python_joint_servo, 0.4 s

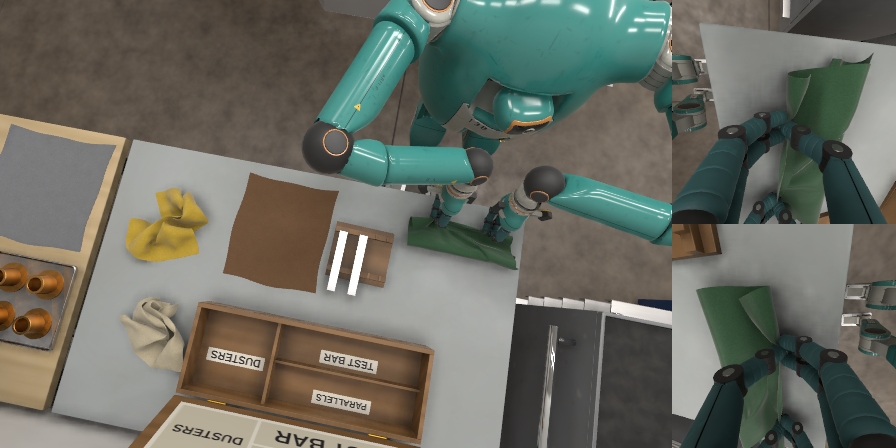R joints 96 46 -92 131 65 -78 -70, 350 -72 870, 25 0 -97, -97 0 -25, 0, tips 0 -7 145, 12 3 147, -12 3 147. L joints 93 45 -89 129 -116 80 107, 360 65 870, 25 -1 -97, 97 -1 26, 0, tips 0 5 145, 12 -5 147, -12 -5 146. Torso joints 469. Base. Camera 577 -295 1804, -16 -3 -99, -20 98 0
right.servo_j([1.671, 0.809, -1.600, 2.291, 1.128, -1.361, -1.222])
right.gripper.move(0.000)
right.move_thumb(0.000, -0.007, 0.145)
right.move_index(0.012, 0.003, 0.147)
right.move_middle(-0.012, 0.003, 0.147)
left.servo_j([1.627, 0.794, -1.547, 2.255, -2.023, 1.394, 1.871])
left.gripper.move(0.000)
left.move_thumb(0.000, 0.005, 0.145)
left.move_index(0.012, -0.005, 0.147)
left.move_middle(-0.012, -0.005, 0.146)
torso.move(0.469)
base.move(0.000, 0.000, 0.000)

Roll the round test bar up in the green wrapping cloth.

right.servo_j([1.678, 0.815, -1.584, 2.279, 1.190, -1.354, -1.254])
right.gripper.move(0.012)
right.move_thumb(0.000, -0.020, 0.144)
right.move_index(0.012, 0.020, 0.146)
right.move_middle(-0.012, 0.018, 0.146)
left.servo_j([1.633, 0.800, -1.529, 2.249, -1.963, 1.392, 1.847])
left.gripper.move(0.013)
left.move_thumb(0.000, 0.020, 0.145)
left.move_index(0.012, -0.020, 0.146)
left.move_middle(-0.012, -0.020, 0.146)
